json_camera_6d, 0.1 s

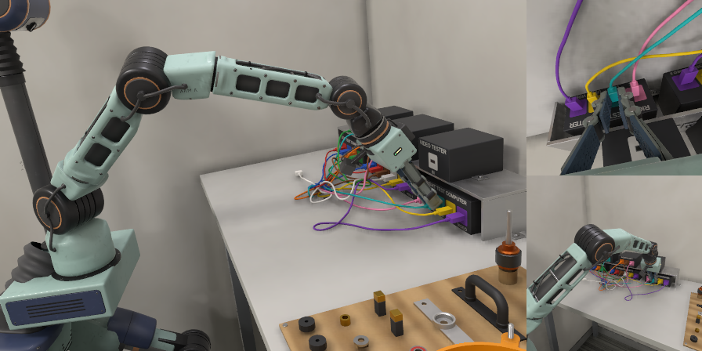R 332 44 978, 66 66 36, -24 -28 93, 14. Base. Camera 444, -14 -94 -32
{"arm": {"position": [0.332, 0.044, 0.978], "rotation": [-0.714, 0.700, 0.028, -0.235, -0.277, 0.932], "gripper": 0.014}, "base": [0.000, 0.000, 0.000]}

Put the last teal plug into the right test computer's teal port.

{"arm": {"position": [0.332, 0.044, 0.978], "rotation": [-0.699, 0.713, 0.041, -0.236, -0.285, 0.929], "gripper": 0.024}, "base": [0.000, 0.000, 0.000]}
